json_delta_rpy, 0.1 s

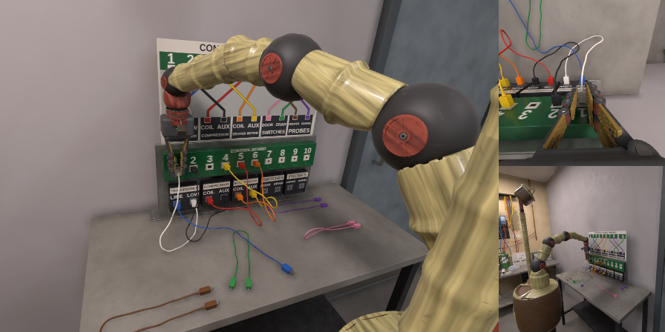R 747 333 217, 8 1 -100, -13 99 0, 18. Base. Camera -115 371 612, 87 -28 -40, -27 -96 8

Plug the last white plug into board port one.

{"arm": {"position": {"x": 2.0, "y": 0.5, "z": 1.2}, "grip": 0.00}}
